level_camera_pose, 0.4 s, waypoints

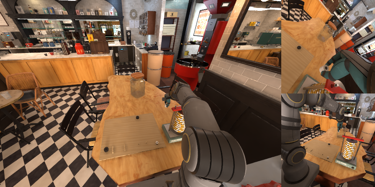R 179 434 507, 0 100 0, -8 0 100, 6, tips 12 26 104, 14 51 105, 6 37 53. Base. Camera 788, 0 56 83, 100 0 0
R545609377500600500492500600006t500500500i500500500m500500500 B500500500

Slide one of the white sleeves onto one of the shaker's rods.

R561604377500600500495500600000t503515495i501485495m500501500
